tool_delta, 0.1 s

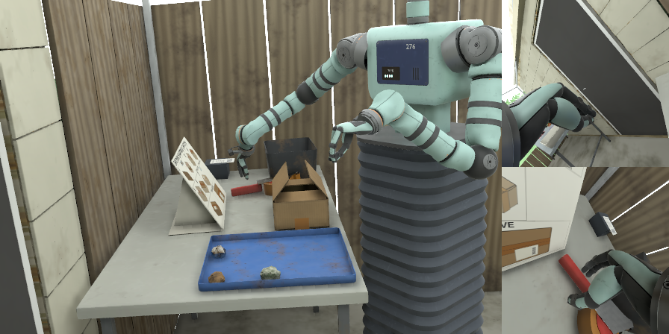R -71 559 2021, 8 100 -4, -30 6 95, 45, tips 13 10 104, 18 68 105, 4 68 105. L 175 308 1214, -48 85 -23, 67 52 53, 0, tips 10 -35 103, 19 -39 105, 4 -42 105. Base. Camera 660, -2 25 97, 100 8 0

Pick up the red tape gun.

R491545516497500516501t500500500i500500500m500500500 L500500500t500500500i500498500m499502499 B500500500
